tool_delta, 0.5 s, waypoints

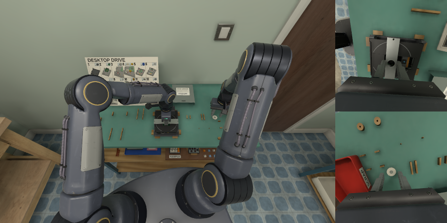R 295 683 463, -1 100 0, -99 0 17, 39. L -8 664 411, 0 100 0, -1 0 100, 31. Base. Head -15 54. Camera 722, 0 82 58, 100 0 0

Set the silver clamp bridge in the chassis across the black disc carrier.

R500501509500500500500 L500500505500500500469 B500500500
